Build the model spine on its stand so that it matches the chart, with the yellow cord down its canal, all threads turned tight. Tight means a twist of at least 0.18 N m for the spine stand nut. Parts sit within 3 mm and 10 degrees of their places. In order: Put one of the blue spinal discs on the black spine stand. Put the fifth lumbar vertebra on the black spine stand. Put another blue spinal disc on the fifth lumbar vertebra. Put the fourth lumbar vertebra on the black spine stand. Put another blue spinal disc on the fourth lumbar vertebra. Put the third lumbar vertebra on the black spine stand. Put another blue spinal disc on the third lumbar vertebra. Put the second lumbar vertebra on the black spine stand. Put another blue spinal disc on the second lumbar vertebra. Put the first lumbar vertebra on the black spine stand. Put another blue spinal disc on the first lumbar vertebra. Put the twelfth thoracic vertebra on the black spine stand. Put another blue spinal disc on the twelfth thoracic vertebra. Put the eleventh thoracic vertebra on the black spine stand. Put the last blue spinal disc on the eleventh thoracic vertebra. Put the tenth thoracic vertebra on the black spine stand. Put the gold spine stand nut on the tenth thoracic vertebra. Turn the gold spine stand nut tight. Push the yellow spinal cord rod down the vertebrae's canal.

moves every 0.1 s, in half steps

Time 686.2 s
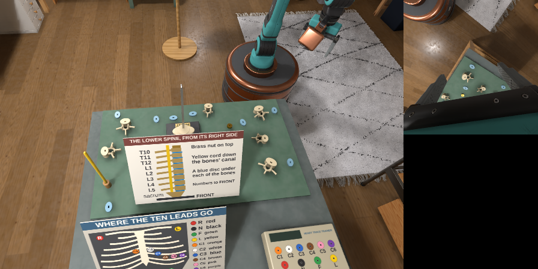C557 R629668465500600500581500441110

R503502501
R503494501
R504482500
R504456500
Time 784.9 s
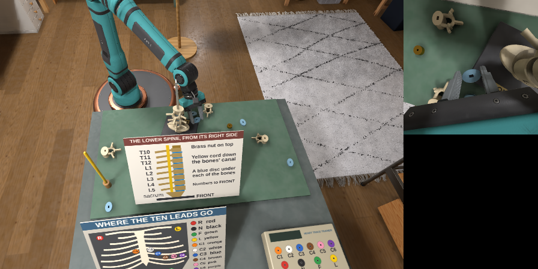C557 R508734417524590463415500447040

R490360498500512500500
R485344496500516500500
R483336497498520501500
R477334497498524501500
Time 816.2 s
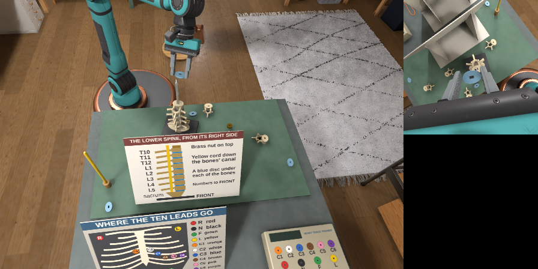C557 R489656407490590458403500524040

R477500488
R489504496500494500500
hold
hold
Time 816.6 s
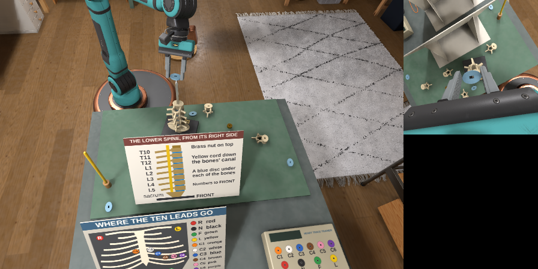C557 R486656405492590457402500519040

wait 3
R500496504
hold
R501496506
hold
hold
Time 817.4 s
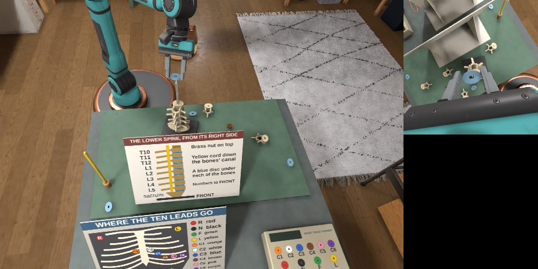C557 R486656406492590457402500519040

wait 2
R501500502504500500500
R503502501508500499500
R502506499508500499500
R500510500
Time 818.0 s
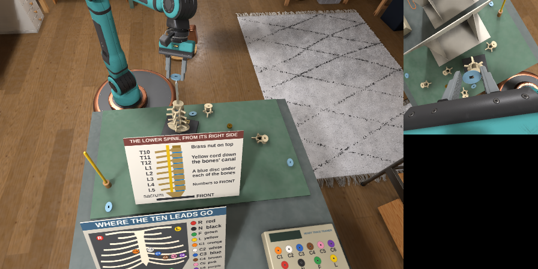C557 R487657405492591460402500519040

R499514503
R499516503
R499520503
R501528502
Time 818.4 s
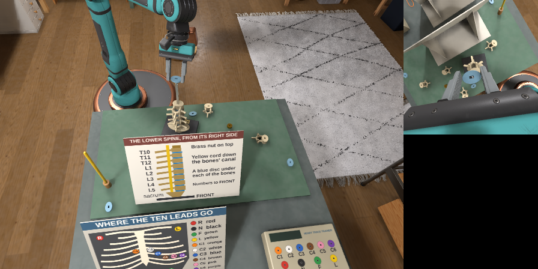C557 R487659405492592461402500519040

R499534503496500500500
R499542503492500501500
R500552504
R502568504
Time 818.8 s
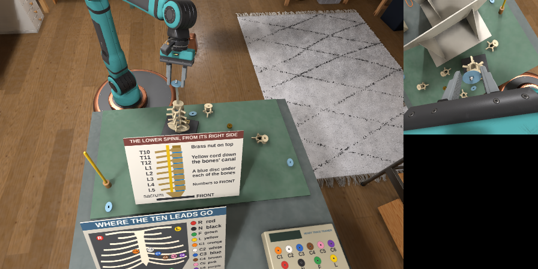C557 R487666405492591458402500519040

R502580504497500499500
R500588504
R500592504
R500586504
